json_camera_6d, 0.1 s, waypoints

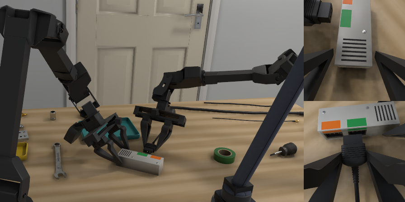R -2 127 1036, -27 92 -27, -94 -19 28, 30. L -81 148 993, 55 83 12, -30 33 -90, 58. Camera 535, 8 -92 -37
{"right": {"position": [-0.002, 0.127, 1.036], "rotation": [-0.202, -0.330, -0.922, -0.942, -0.193, 0.276], "gripper": 0.030}, "left": {"position": [-0.081, 0.148, 0.993], "rotation": [0.783, -0.453, -0.425, -0.297, 0.328, -0.897], "gripper": 0.058}}

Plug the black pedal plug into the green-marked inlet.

{"right": {"position": [-0.002, 0.131, 1.037], "rotation": [-0.204, -0.328, -0.923, -0.942, -0.192, 0.276], "gripper": 0.025}, "left": {"position": [-0.079, 0.153, 0.993], "rotation": [0.783, -0.453, -0.425, -0.297, 0.328, -0.897], "gripper": 0.058}}
